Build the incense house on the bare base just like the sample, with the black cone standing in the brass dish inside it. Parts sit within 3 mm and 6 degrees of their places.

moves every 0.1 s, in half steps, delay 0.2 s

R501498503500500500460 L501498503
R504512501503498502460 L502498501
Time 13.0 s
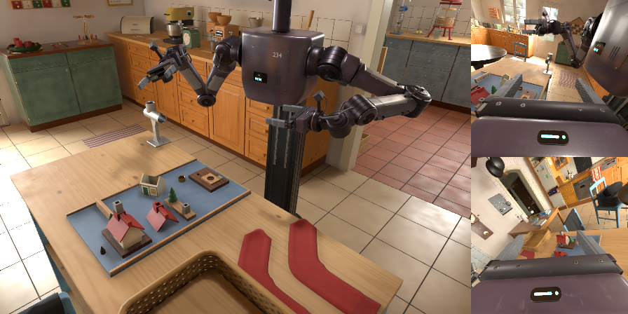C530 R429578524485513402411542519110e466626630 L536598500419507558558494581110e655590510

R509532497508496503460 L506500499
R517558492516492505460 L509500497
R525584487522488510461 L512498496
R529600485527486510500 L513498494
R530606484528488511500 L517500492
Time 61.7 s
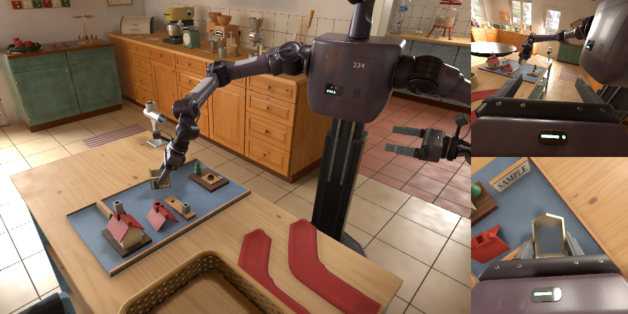C530 R433661493449585485472501596057e486584573 L613598454417507555554493584110e722588480

R552484508498438496500
R553484510498438496500
R555486512499438497500
R555486512499438497500
R555490512499438497500
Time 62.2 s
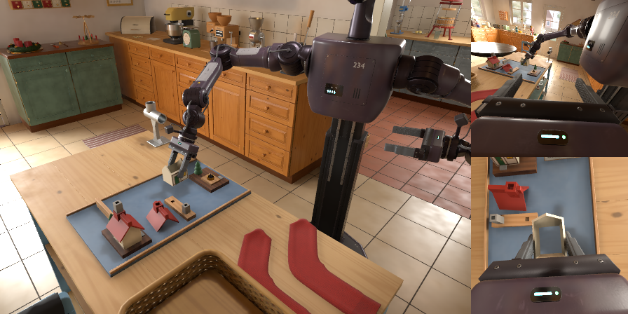C530 R447656495468586459424503565057e489571590 L613598454417507555554493584110e722588480

R555490514499438497500
R556492517501438498500
R556494517501438498500
R554498516502438497500
R551500517502438497500
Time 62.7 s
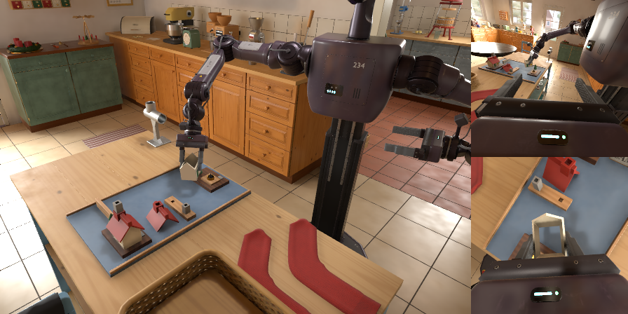C530 R462654498498586449401504511057e492562596 L613598454417507555554493584110e722588480

R548504517502440497500
R547510516501440498500
R541518517503442499500
R533522515503446499500
R522522510501456498500
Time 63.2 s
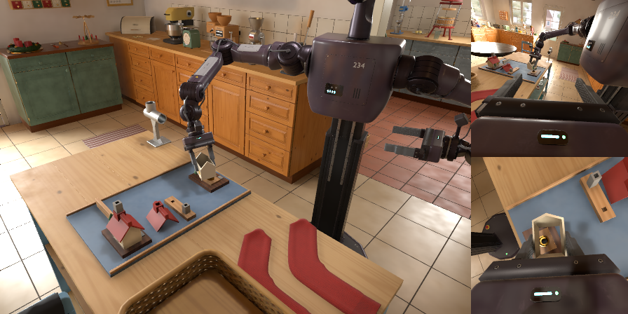C530 R475656503528587459411507454057e490566593 L613598454417507555554493584110e722588480

R513520506500470500500
R507512504502486501500
R502502504502496501500
R502498504
hold
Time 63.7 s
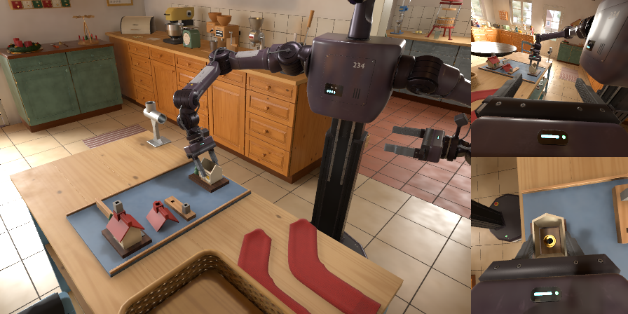C530 R479661504539587470428508431057e488574586 L613598454417507555554493584110e722588480

R502500501
R500504500
R499508502497500501500
R501508503
R501506503
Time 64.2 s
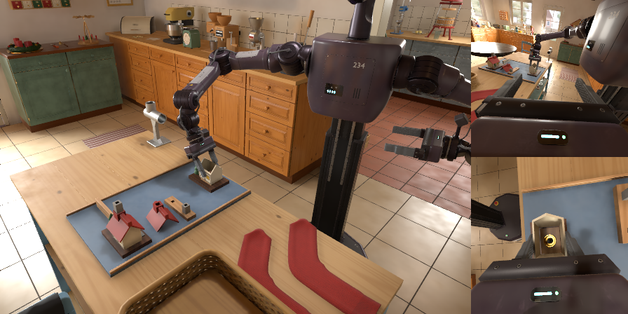C530 R479662504539587470428508431057e488575586 L613598454417507555554493584110e722588480

R501504503
R501502506
R503500507496500502500
R503502507492500502500
R503502507490500501500
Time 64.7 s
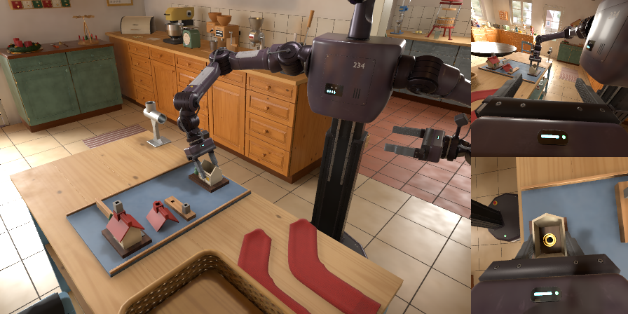C530 R479664505539587468428506430057e488575586 L613598454417507555554493584110e722588480

R501502506490500501500
R501506503493500500500
R502508501
R503506499499500502500
R502504501
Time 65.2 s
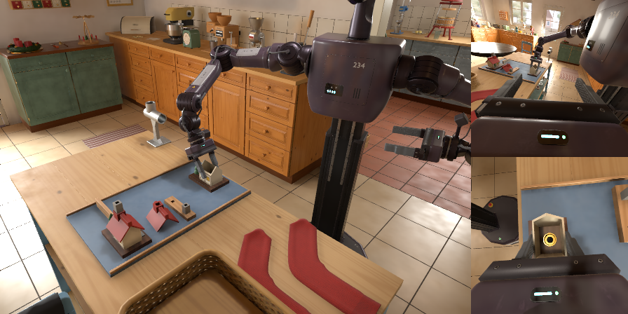C530 R479665506538584462429501430057e489572590 L613598454417507555554493584110e722588480

hold
hold
R502498501500500500500
hold
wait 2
R502500501500500500511
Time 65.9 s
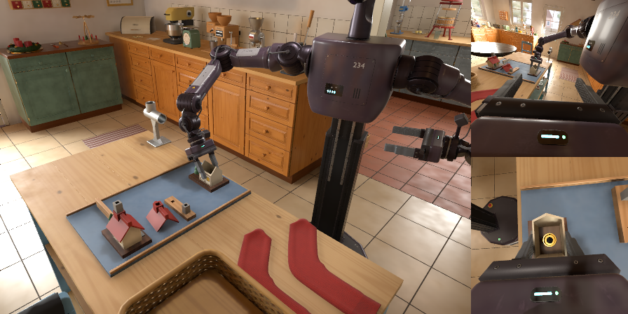C530 R479665506538584461429500430057e489572590 L613598454417507555554493584110e722588480

hold
hold
hold
hold
hold
hold
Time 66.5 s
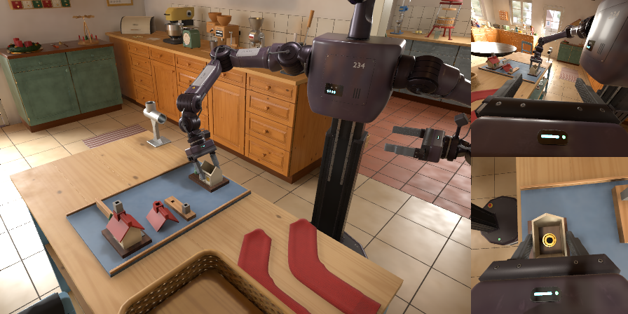C530 R479665506538584461429500430068e489572590 L613598454417507555554493584110e722588480

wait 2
R501494503500500500540
R499480504499500502500
R497464505499502502500
R497448505500504500500
R493440503500510500500
R487448487497524498500
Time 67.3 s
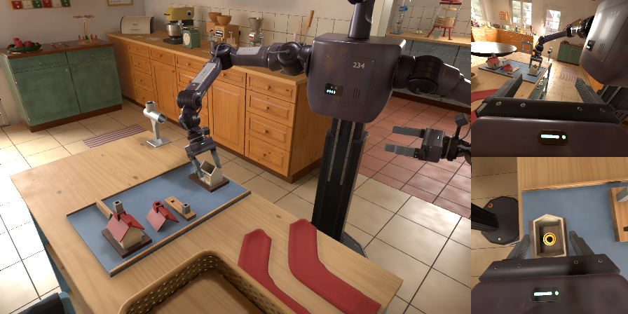C530 R479661506538584461428500431088e489569591 L613598454417507555554493584110e722588480

R479462467495540497500
R470472447493552496500
R461476432492560497500
R456482424491562499500
R454486420491562499500
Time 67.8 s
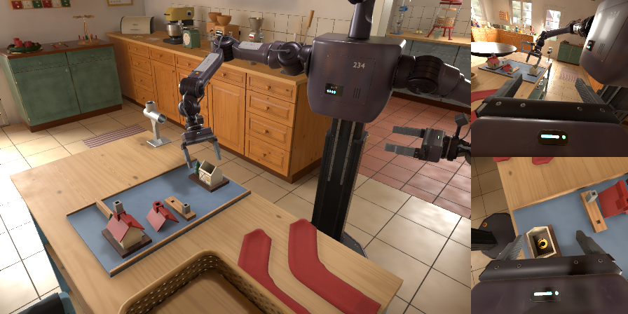C530 R473649500526582449411500454108e491562595 L614598454417507555554493584110e722588480

R452492419491562499500
R451496418490564501500
R450500420492564502500
R450506422492562505500
R453512426492562505500
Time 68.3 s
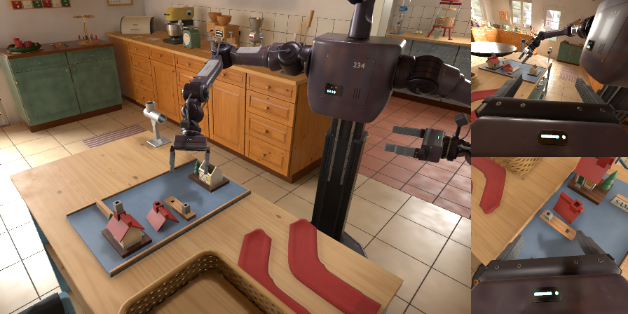C530 R460647478493577437401500512108e489570590 L613598454417507555554493584110e722588480

R455520430492562505500
R460528441494560506500e500564412
R468534453496554507500
R480536473497542505500
R492534490499530504500
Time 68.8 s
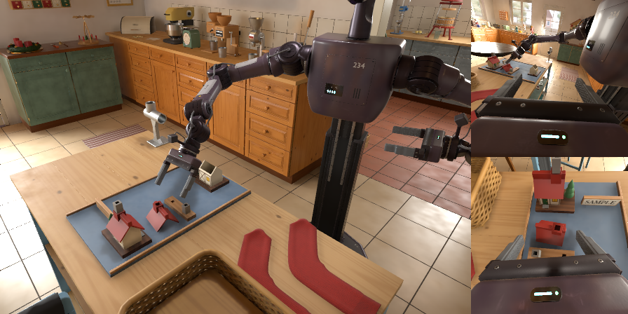C530 R447651458456572447424500565108e486588570 L613598454417507555554493584110e722588480

R497520498501516503500
hold
R501500503
hold
R501500503500500500493
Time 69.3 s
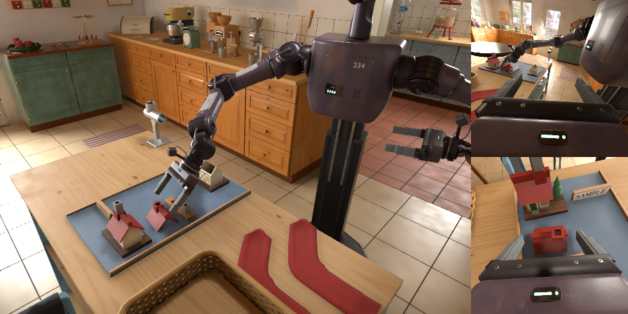C530 R444658453442570459441500581108e488595561 L614598454417507555554493584110e722588480

R497508498500498500500
R493518493
R489528491498498499500
R488530490498498499500
R490526493500498500500
R497518498
